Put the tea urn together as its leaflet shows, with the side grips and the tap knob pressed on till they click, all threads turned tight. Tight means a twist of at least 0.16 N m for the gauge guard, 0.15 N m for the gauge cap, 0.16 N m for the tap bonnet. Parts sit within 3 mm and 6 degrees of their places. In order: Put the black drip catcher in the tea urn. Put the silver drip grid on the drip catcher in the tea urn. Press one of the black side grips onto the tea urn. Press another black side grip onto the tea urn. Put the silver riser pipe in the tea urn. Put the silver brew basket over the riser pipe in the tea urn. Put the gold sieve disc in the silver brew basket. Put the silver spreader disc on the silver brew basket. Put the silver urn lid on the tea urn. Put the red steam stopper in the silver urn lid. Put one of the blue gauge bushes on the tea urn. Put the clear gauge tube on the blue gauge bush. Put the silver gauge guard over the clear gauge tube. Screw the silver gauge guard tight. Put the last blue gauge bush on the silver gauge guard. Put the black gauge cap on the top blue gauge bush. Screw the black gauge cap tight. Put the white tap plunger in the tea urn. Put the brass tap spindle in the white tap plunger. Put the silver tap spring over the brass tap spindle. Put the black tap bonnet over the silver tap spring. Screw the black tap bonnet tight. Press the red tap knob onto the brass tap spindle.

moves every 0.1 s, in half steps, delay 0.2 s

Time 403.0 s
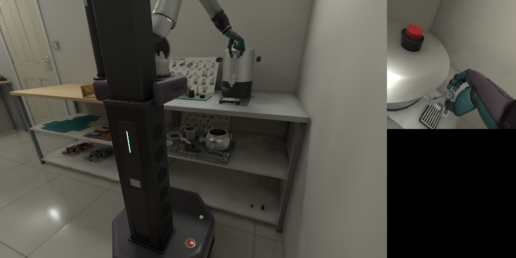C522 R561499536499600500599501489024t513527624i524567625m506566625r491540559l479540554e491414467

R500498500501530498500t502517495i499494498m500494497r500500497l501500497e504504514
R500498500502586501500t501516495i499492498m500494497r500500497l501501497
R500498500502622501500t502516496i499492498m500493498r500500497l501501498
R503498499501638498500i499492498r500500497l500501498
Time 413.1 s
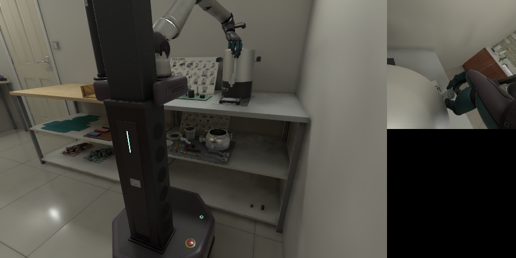C522 R561499537500600500525500403019t515530624i523564625m506563624r490541557l479541552e501432491

R499498497500496500500t500503499i500499500m500499500
R499500497500486500500t500499500i500501500m500501500l500499501
R499498497500448500500t500498500i500503500m500503500
R501498498500408500500r500499500
R499498497500378500500e455420417
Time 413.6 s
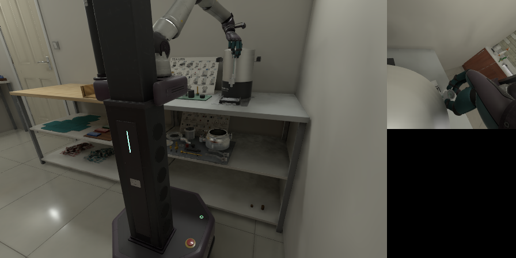C522 R561499536500600500526500404021t515528624i524564625m506563624r490542556l478541551e501432491

R499498497501362498500
R497498497501358498500
R496498499501356498500
R496498499501356498500
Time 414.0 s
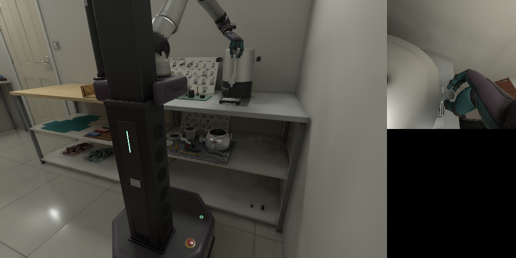C522 R562500536500600500575501434025t515526624i524567625m506566624r490541557l478540552e495421480

R496498499501362498500t500504500i500497500m501498501r500499509l501499508
R499496497501404496500t501505499i500499500m501500500l501499507
R499496497501458496500t500503500i500498500m500498500r500500507l501499506
R500498500501528498500t500505499l500500501e504506514
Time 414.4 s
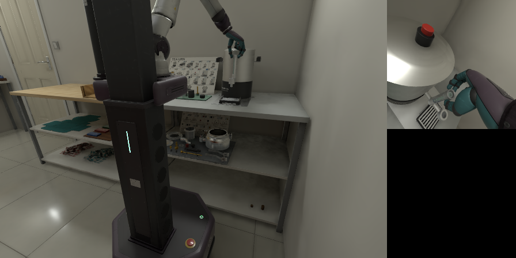C522 R561500536499600500600501508024t515527624i524566625m506566625r490540559l478540554e490412463

R501500498502586501500t501512497i499495499m500495499r500501498l500500498
R501498498502622501500t502518494i499492497m500493497r500500497l501500497
R501498498501638498500t503516495r500500497l501501497
R501498498499644497500t503516495m499493497r500500497l501501497
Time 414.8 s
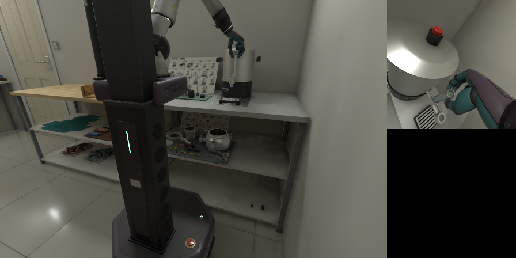C522 R561500536499600500600501510020t514530624i524565625m506564625r490540565l479539559e490412463

R501496498498644499500t503517495r500500497e547574609
R501496498498644499500i499493499r500500497l500500498
R499498497498636499500t502513496i499495499m500495498
R499498496498596499500t501504499i500498500m500498500r500500501l500500501
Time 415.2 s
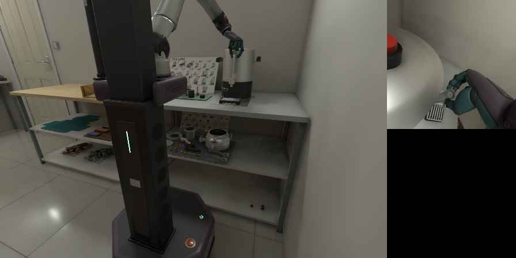C522 R561500537500600501577501437018t514530624i524564624m506563624r490540561l479540555e494420479

R499498496499542502500t500499500i500501500m500501500
R499498496499472502500t500498500i500502500m500502500
R499498496500416500500e470446447
R499498497500380500500
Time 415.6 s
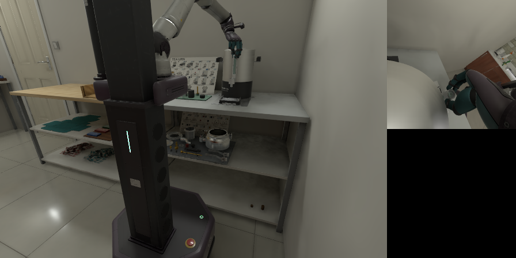C522 R561500537501600500530500404020t514529624i524564625m506564625r490540561l479540555e500431491

R499498497500364500500i500499500
R498498499498356499500
R496498499499354497500
R497498497501354498500t500502500
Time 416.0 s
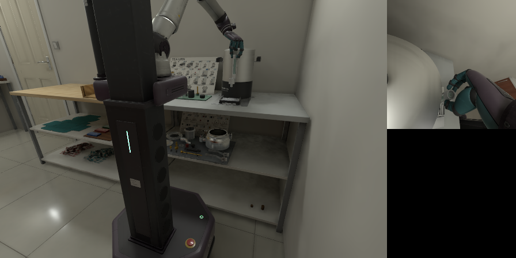C522 R562500536499600501575501434024t514527624i524565625m506566625r490540561l479540555e495421480

R497498497501364498500t501501500i500501501m501501501r500500505l500499504e486464400
R499496497501406496500t501506499i499498500m501499500r500500504
R499496497503458497500t501512497i499494498m500495498r500500501l500500501
R498498499503528499500t502519495i499490497m499491497r500500497l501500497
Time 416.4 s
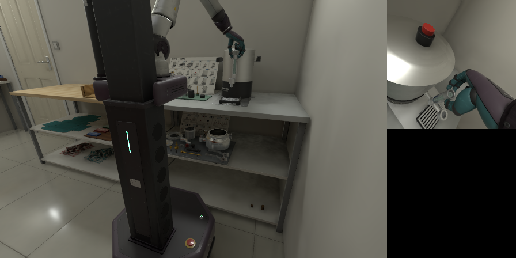C522 R561500536499600499600501508023t515527624i524565625m506566625r490540563l479540556e490412463

R500498500502584501500t502517495
R500498500500622500500t502517495r500500497l501501498
R500498500501638498500t503515496m500495499r500500497l500501498
R501498498499644497500t504513496i498493498m501497499l500500498e536560608
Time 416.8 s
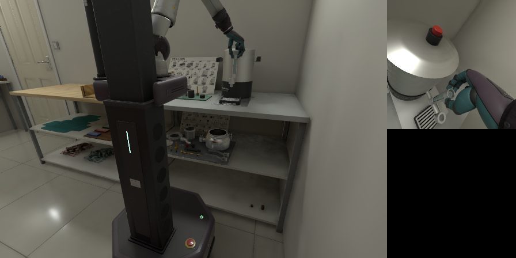C522 R561500536499600500600501510018t514531624i524564625m506563624r490540562l479539556e489412463

R501498498498644499500t504511497i498495499r500500497l500500498
R501498498498646499500t504509498i499496499m500499499l500501498
R499498497498638499500t503506499i499497500m500499500l500500499
R499498497498596499500t501502500i500499500m500499500r500500501
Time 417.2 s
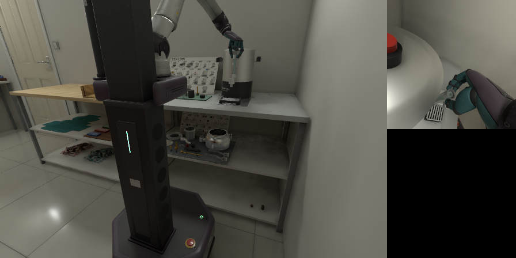C522 R561500536500600501578501437018t513530624i524564625m506563624r490540559l479540553e494420479

R499498497500542500500t500499500i500501500m500501500l500499501
R499498496500472500500t500497500i500503500m500503500e493484483
R499498496500416500500
R499498496500380500500
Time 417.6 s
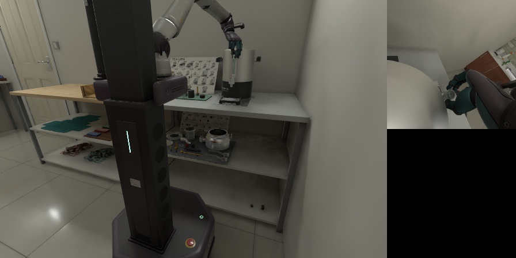C522 R561500537501600500529500404021t513528624i524564626m506564625r490540559l479540553e500431491

R499498497500362500500
R498498499498356499500
R498498499499356497500e466438391
R496498499501356498500
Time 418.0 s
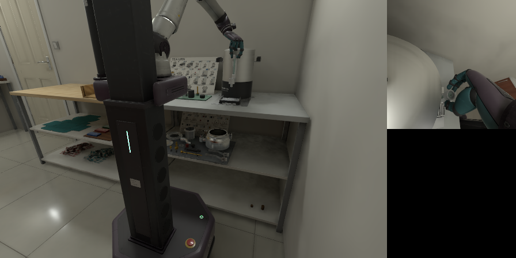C522 R562500536500600501575501434026t513526624i524567626m506567625r490540559l478539553e494421480

R496498499501364498500t502502500i500498500r500500507l501500506
R497496497501404498500t503507499i500496499m500498500r500500506
R499496497501458496500t503513497i499493498m500495499r499501502l500500502
R498498499503528499500t501503499i500498499m500499500r500500501l500500501
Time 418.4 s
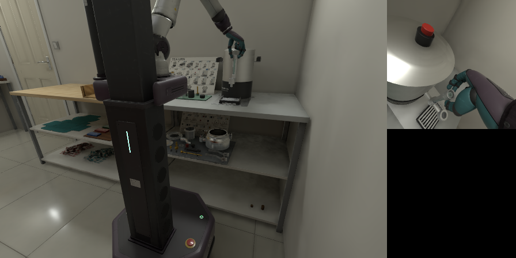C522 R561500536499600500600501508026t513526624i524567626m506567625r491540561l479539555e490412463

R500498500502586501500t500507498i499495499m500499499r500500499l500500499
R500498500500622500500t501513496i499492498m500496498r500500497l500500498e517532586
R501498498500638500500t502516496i499491498m500494498l501500497
R501498498499642497500r500500497
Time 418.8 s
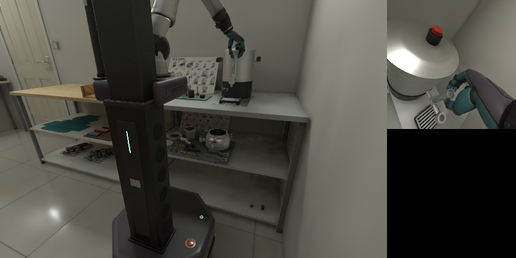C522 R561500536499600500600501509020t514530624i524564625m506565625r490540565l479539558e489412463

R499498496499644497500t504517495i498491497m500494498r500500497l501501498
R499498497498644499500t504515496i498493498m500495498l500500498e552588605
R499498497497636501500t503510498i499495499m500497499
R499498497497596501500t501503500i500498500m500499500r500500501l500500501
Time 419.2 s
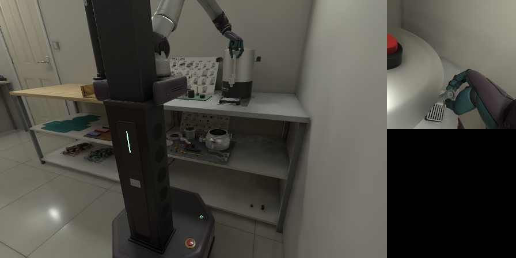C522 R561500537500600501577501437018t513530624i524562625m506563624r490540560l479540555e494420480

R499498496497542501500t500499500i500501500m500501500
R499498496500472500500t500497500i500503500m500503500
R499498496500416500500
R499498497500380500500m500501500e456422419
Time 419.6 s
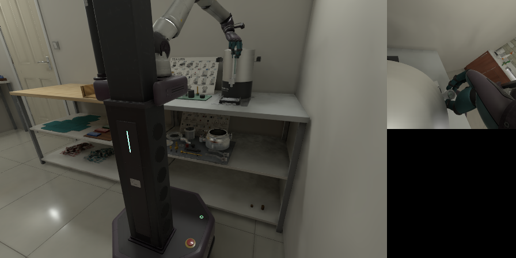C522 R561500537500600500530500404020t512529624i524563626m507565625r490540560l479540555e500431491

R497498497500364500500
R497498497500358500500
R496498499501354498500
R496498499501354498500t500501499
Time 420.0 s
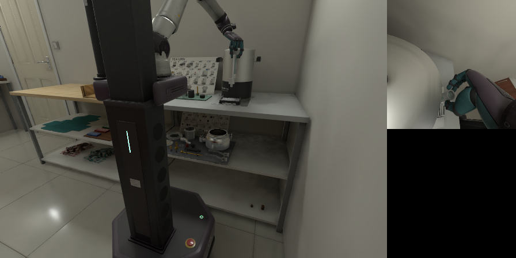C522 R562500536500600500575501434025t513526624i524566626m507566625r490540561l479540555e495421480

R496498499501362498500t502504500i500498500m500498501r500500506l500499505
R499496497501404496500t503506499i499497499m500499500r500500505l500499504
R499496497501458496500t502502501i499498500m500498501l500500503
R500498500501530498500t501504499i499496499m500498499e501506515
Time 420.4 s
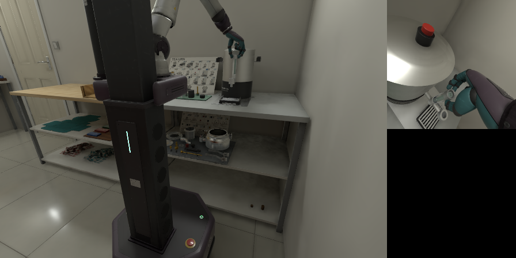C522 R561500536499600500600501508023t513527624i524565626m507566625r490540562l479539556e489412464

R498498499500586500500t500512497i499493498m500495498r500500498l500501498
R500500500502622501500t501515495i499491497m499494497r500500497l501500497
R501498498501638498500t502512496i499493498l501500497
R501498498499644497500i499493498r500500497l501501498
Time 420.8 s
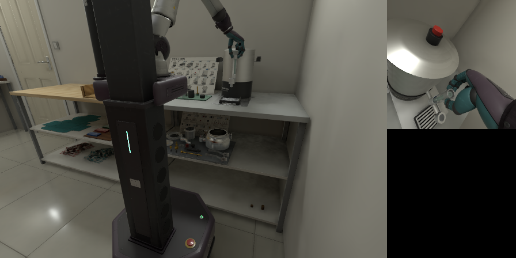C522 R561500536499600500600501509020t514529624i524564625m507564625r490540565l479539559e489412463

R499496497498644499500t504513497m500495499r500500497l500500498e545574609
R499496497498644499500t504515496i499493498r500500497l500500498
R499498497498638499500
R499498497498600499500t504513496r500501497l500501498
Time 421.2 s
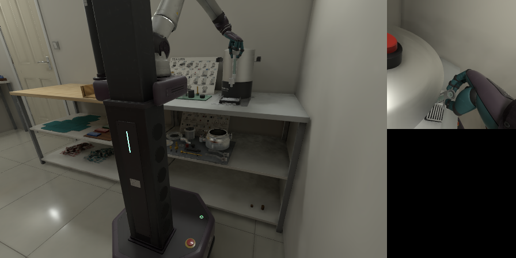C522 R561500537500600501577501437019t513529624i524563625m506563624r490540561l479540555e494420480

Rt503511498i499494499m500497499l500501498
Rt503509498i499495499l500501498
Rt503508498m500498499r499501499
Rt503504499i499497499m501500500l500501499
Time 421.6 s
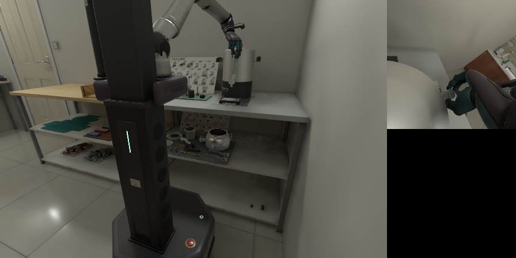C522 R561500537501600500527500404019t513530624i524563625m506563625r491541558l479541553e500431491

R499498496500502500500t502503499i499498499r499501501l500500501
Rr500500502l500499502
Rt502505499r500500502
R501498498500498500500t501503500i500499500r500500501
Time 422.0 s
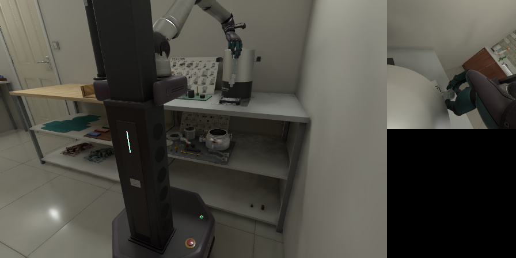C522 R561500536500600500524500403020t513528624i524564625m507564625r490542558l478541552e501432492

R501498498500494500500t500501500i501500500r500500498l500501499
R501498498500470500500t500498500i500502500m500502500r500500498
R501498498502428501500t500498500i500503500m500503500e473450455
R499498497500390500500t500498500
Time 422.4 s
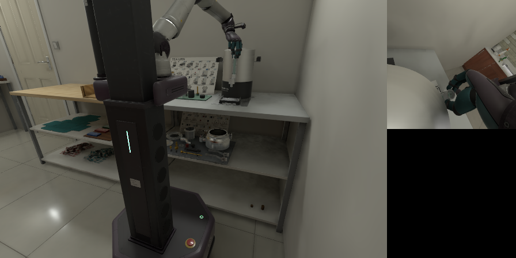C522 R561500536500600500526500403022t513527624i524564625m507564625r490541558l478541553e501432492

R499498497500368500500t500499500i500502500m500502500
R496498499500360500500t501500500r500500502l501499502
R496498499501356498500e462434391
R496498499501356498500r500500503l501498502
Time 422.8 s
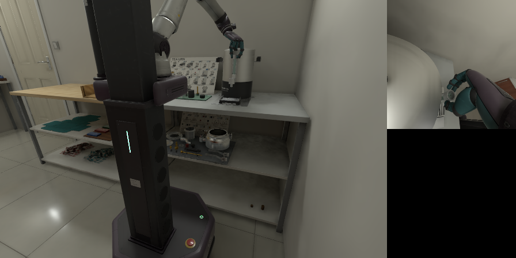C522 R562500536500600500575501434027t513525624i524567625m507567625r490541557l478541552e495422482

R496498499501354498500r500500503l501499503
R496498499501382496500t501503500i500499500m499499500r500499506l500499505
Rt502508498i499497499m499497499r500499504l500500503
R499498497501494498500t501504500i500496500m500497500r500499503l500500503
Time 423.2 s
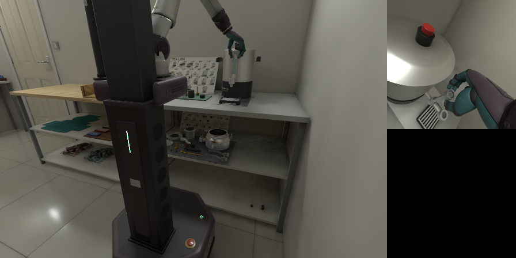C522 R561500536499600500600501509027t514526624i524567625m507567625r490541562l479539556e490413465

R498498499500560500500t501505499i500498500m500498500r500500501l500500501
R500498500502606501500t501511497i499496499m500496499r500501498l500500498e511524572
R500498500501632498500t502517495i499493498m500494497r500500497l501500497
R501498498501642498500m500493497r500500497
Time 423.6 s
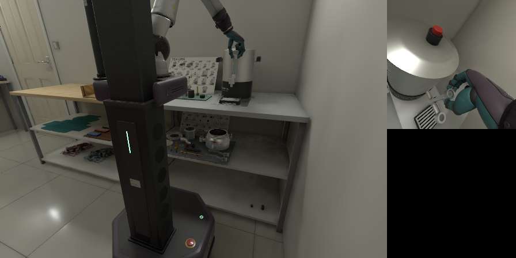C522 R561500536499600500600501509020t515529624i524565625m506565625r490540565l478539559e489412462

R501498496499644497500t503516495i499492498m500493497r500500497l501501498
R501498496498644499500t503517495r500500497l501501498
R499498496498644499500t503516495r500500497l500500498e558592601
R499498497497618501500t502508498i499497499m500497499r500500499
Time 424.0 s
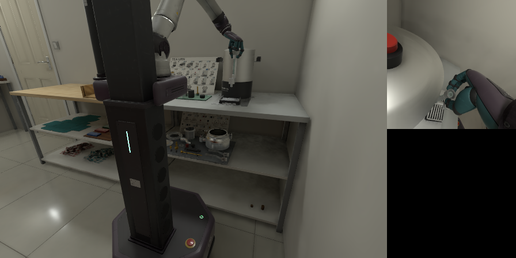C522 R561500537500600501577501437018t514530624i524563625m506563624r490541561l479540556e493419477

Rt501500500i500501500m499500500r500500502l500500501
R499498496499508502500t500498500i500502500m500502500r500500502
R499498496500442500500t500498500i500502500m500502500
R499498496500394500500
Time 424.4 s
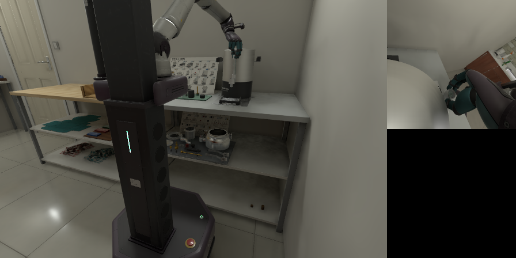C522 R561500537500600500530500404021t514529624i524565625m506565625r490540561l479540555e500431491

R497498497500370500500
R497498497500360500500e456424396
R499498497501356498500
R499498497501354498500
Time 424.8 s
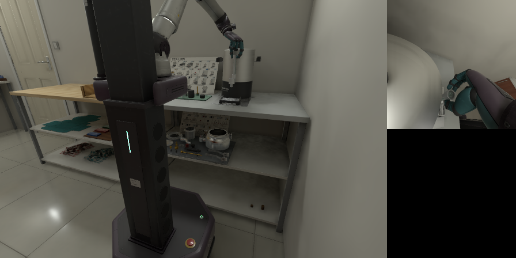C522 R561500536499600500575501434024t514527624i524566625m506566625r490540562l479540556e495423483

R496498499501354498500t500502500
R496496499501382496500t501502500r500500504l500499504
R499496497t502508499i500497500m500498500r500500503l500499503
R499496497501494496500t502514497i499494499m500495499r500501499l500500499
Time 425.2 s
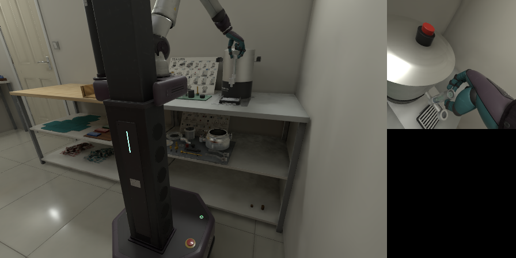C522 R561500536498600500600502509024t514527624i524566625m506566625r490540562l479540556e490413465

R500500500500560500500t502517495i499492498m500493498r500500497l501501497e504510537
R500498500500606500500r500500497
R502498501500632500500t502516495i499491497m500493497r500500497l501501498
R501498498501642498500m500493498l500500498
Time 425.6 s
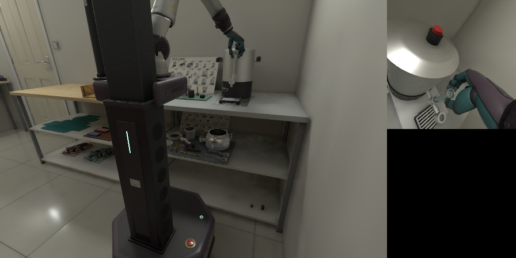C522 R561500536499600500600501509019t514531624i524565625m506564624r490541562l479540556e489411462

R501498498499644497500t503515495i499493498r500500497l500500498e541568607
R501498498498644499500t503515496m499495499l500500498
R501498498498644499500t503514496i499494499r499501498l500501498
R499498496498620499500t503513496i499495499
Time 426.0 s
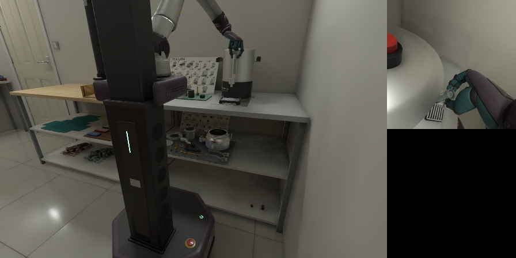C522 R561500537500600501577501437018t514530624i524564625m507564625r491541559l479540553e493419478

R499498496498578499500t504511497i499496499m500496498r500501499l500501499
Rt505509498i499497499m500497499r500501499l500501499
R499498496t505508498m500498499
Rt505507498r500501499
